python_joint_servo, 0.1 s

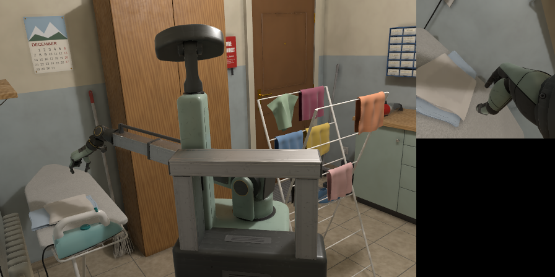R joints -68 96 209 209 34 -61 -73, 303 894 1064, 17 30 -94, -63 77 13, 30, tips 15 16 124, 15 78 125, 6 44 75, -10 40 66. Torso joints 644. Camera -1105 -122 1656, 93 23 -28, 22 -97 -7
arm.servo_j([-1.193, 1.683, 0.209, 0.209, 0.585, -1.067, -1.276])
arm.gripper.move(0.030)
arm.move_thumb(0.015, 0.016, 0.124)
arm.move_index(0.015, 0.078, 0.125)
arm.move_middle(0.006, 0.044, 0.075)
arm.move_ring(-0.010, 0.040, 0.066)
torso.move(0.644)

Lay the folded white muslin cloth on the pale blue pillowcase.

arm.servo_j([-1.169, 1.733, 0.208, 0.208, 0.505, -1.218, -1.241])
arm.gripper.move(0.034)
arm.move_thumb(0.015, 0.012, 0.124)
arm.move_index(0.015, 0.082, 0.125)
arm.move_middle(0.006, 0.044, 0.074)
arm.move_ring(-0.010, 0.040, 0.065)
